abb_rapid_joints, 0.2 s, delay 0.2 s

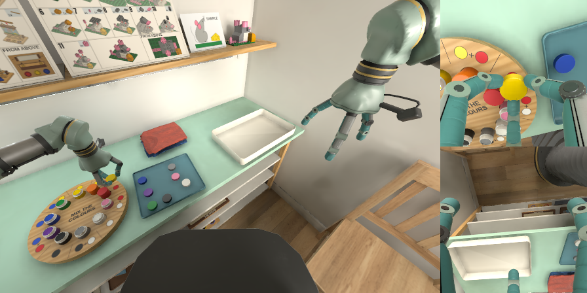R joints 110 57 -82 108 -125 141 91, 423 -305 1114, 0 0 -100, 0 100 0, 142, tips 0 -82 147, 71 41 147, -71 41 147. L joints 77 67 -84 94 -127 102 -50, 470 438 863, 0 0 -100, 69 -72 0, 31, tips 0 24 146, 20 -12 145, -20 -11 145. Torso joints 342. Base. Camera 108 0 1381, 72 -1 -69, -1 -100 0
T_ROB_R: MoveAbsJ [110.5,56.5,-82.0,108.4,-125.4,141.3,91.2], vmax, fine, tool0;
T_ROB_R: g_MoveTo 142.1;
T_ROB_R: Set_thumb [0.0,-81.8,146.7];
T_ROB_R: Set_index [70.7,40.8,146.7];
T_ROB_R: Set_middle [-70.7,40.8,146.7];
T_ROB_L: MoveAbsJ [77.3,66.7,-84.2,94.5,-126.9,101.5,-50.0], vmax, fine, tool0;
T_ROB_L: g_MoveTo 30.7;
T_ROB_L: Set_thumb [0.0,23.6,145.6];
T_ROB_L: Set_index [20.2,-11.9,145.3];
T_ROB_L: Set_middle [-19.9,-11.5,145.1];
Set_torso [341.7];
Set_base [0.0,0.0,0.0];

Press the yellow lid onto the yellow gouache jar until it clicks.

T_ROB_R: MoveAbsJ [110.4,56.5,-82.0,108.3,-125.4,141.3,91.1], vmax, fine, tool0;
T_ROB_L: MoveAbsJ [75.1,76.0,-82.9,87.1,-123.9,99.0,-52.1], vmax, fine, tool0;
T_ROB_L: g_MoveTo 16.2;
T_ROB_L: Set_thumb [0.0,8.3,139.0];
T_ROB_L: Set_index [1.6,-0.7,135.8];
T_ROB_L: Set_middle [-2.1,-1.1,135.8];
